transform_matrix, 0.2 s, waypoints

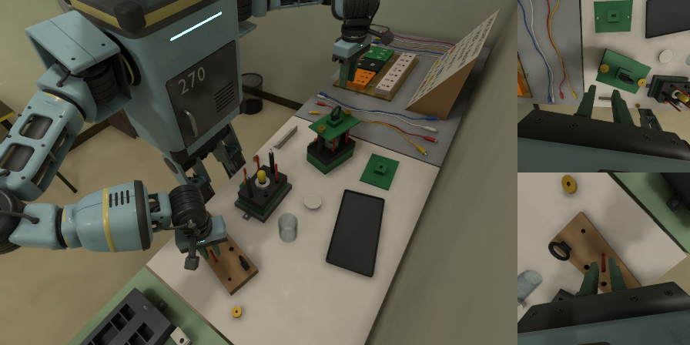R 318 -318 81, 0 0 -100, -63 -78 0, 19. L 385 269 283, 1 0 -100, -17 -99 0, 29. Base. Camera 652 -450 731, -45 48 -75, 80 60 -10
right matrix: 0.776 -0.631 0.004 0.318 -0.631 -0.776 0.002 -0.318 0.002 -0.004 -1.000 0.081; gripper: 0.019
left matrix: 0.986 -0.166 0.006 0.385 -0.166 -0.986 -0.004 0.269 0.007 0.003 -1.000 0.283; gripper: 0.029
base: 0.000 0.000 0.000

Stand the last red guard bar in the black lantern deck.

right matrix: 0.776 -0.631 0.004 0.319 -0.631 -0.776 0.002 -0.318 0.001 -0.004 -1.000 0.081; gripper: 0.013
left matrix: 0.986 -0.165 0.005 0.385 -0.165 -0.986 -0.004 0.269 0.006 0.003 -1.000 0.283
